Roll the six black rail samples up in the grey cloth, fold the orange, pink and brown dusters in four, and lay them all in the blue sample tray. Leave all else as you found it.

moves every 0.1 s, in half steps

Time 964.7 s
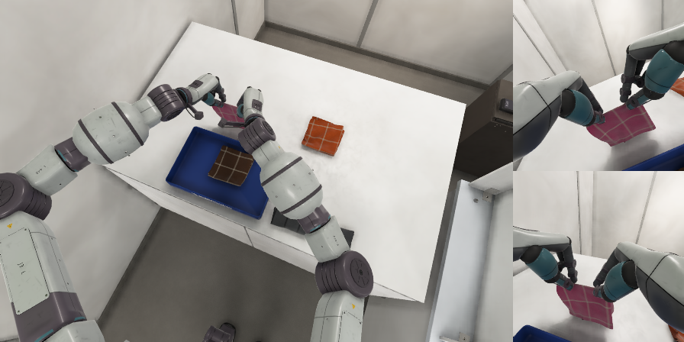C569 R479717396462583541539474588000t517544654i526562654m509555579e548706253 L460718405531594515461526412000t522452655i525434656m509444579e346664299

R446504496502498498500t505512497i502490497e493470515 L445506498t500484495i502514495
R456504498t505514496i502489496e494474513 L454504498t501483495i503515495
R468500498t505515496i502487495e496478509 L466502498500498500500t501484495i503514495
Rt505516495i502486494e499488506 L484502497t500486496i502512496
R496500499t504512497i500490496m500500499 L496500499
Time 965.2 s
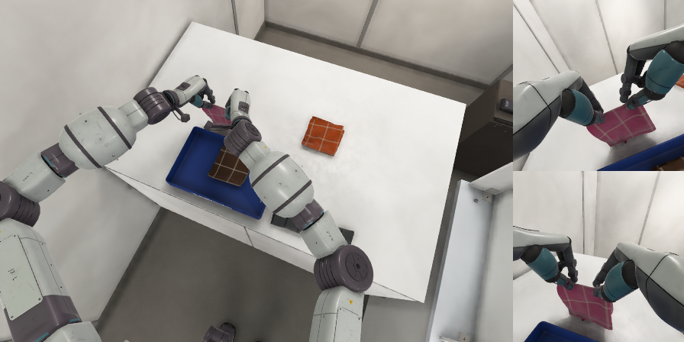C569 R469718396462582542538473588000t518545654i527562654m509555579e546701256 L450719404531594516462527412000t522452655i526433656m509444579e339664294

Rt504510497i500492497 Lt500486496
hold
hold
Rm500500501
L498500502
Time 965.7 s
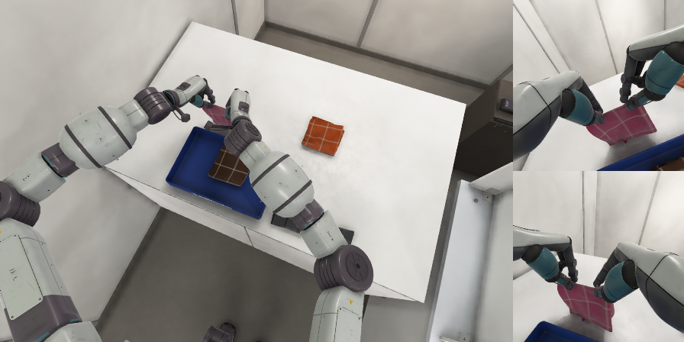C569 R469718396462582542538473588000t517544653i525562654m509555578e546701256 L450719404531594516462527412000t522452655i525433656m509444579e340664294

L498500502
hold
Rt505512497i502490496 Lt501485495i503514495
Rt505513497i502488496 Lt501483495i503516495
Rt505515496i502487495 Lt501481494i503517494
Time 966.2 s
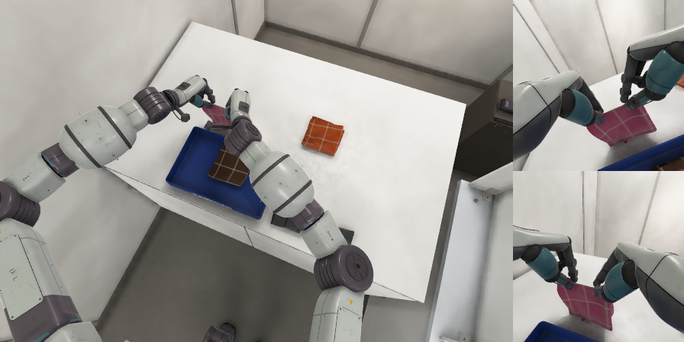C569 R469718396462582542538473588000t517545653i526562655m509555579e546701256 L450719404531594516462527412000t522452655i526433656m509444579e339664294

Rt505513497i502488496 Lt500483495i502516495
Rt505510498i502491497m500500499 Lt500486496i501512496
hold
hold
Rt504510497i500492497
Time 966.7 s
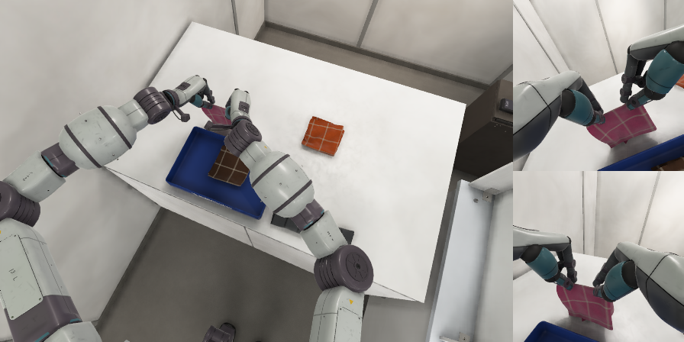C569 R469718396462582542538473588000t518545654i527562654m509555578e546701256 L450719404531594516462527412000t522453655i525435655m509444579e339664294

Rm500500501
hold
Rt504512497i501492497 Lt500484495i502512496
Rt505514497i502490497 Lt500482495i502513496
Rt505515496i502489496 Lt500481494i502515495
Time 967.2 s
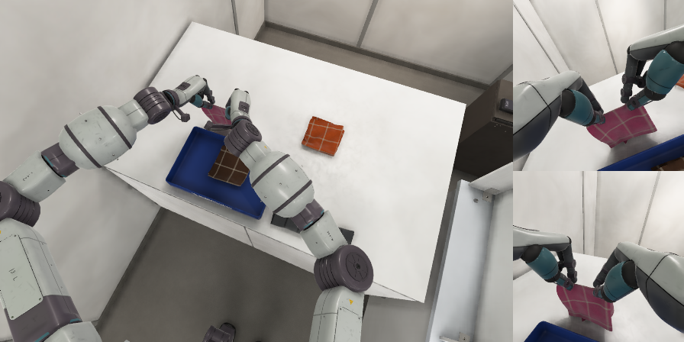C569 R469718396462582542538473588000t518544654i526561654m509556579e546701256 L450719404531594516462527412000t522453655i525435655m509444579e339664294

Rt505517495i502488495 Lt500482494i502513495
Rt504511497i501491497m500500499 Lt500485495i502511496
Rt505513496i502490496 Lt500483495i502512496
Rt505514496i502488496 Lt500481494i502513495
Rt504510497i501492497 Lt500484496i501510497
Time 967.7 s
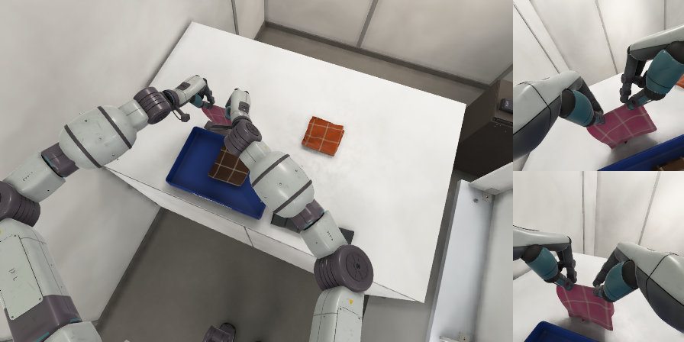C569 R469718396462582542538473588000t518545654i526562654m509555578e546701256 L450719404531594516462527412000t522454655i525436655m509444579e339664294

hold
hold
Rt504512497i501490497 Lt500483495i502511496
Rt505514496i502489496 Lt500482494i502513495
Rt505515496i502487495 Lt501480494i503515495
hold
